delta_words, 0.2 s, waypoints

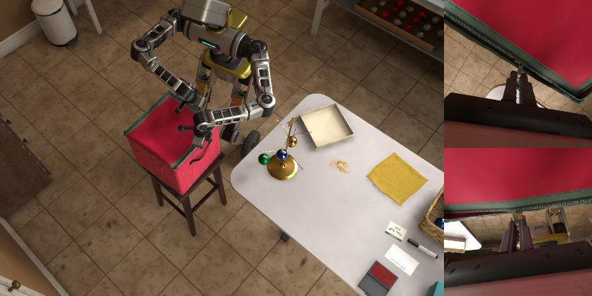R -155 1613 1159, 24 91 34, -85 2 53, 7. L -142 1614 930, -8 100 2, 29 0 96, 7. Base. Camera 2569, -3 87 49, 100 3 0

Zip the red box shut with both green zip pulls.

R left 1 up 1 near 9 cw 2 close 7 L left 11 near 8 cw 2 close 7 B500500500
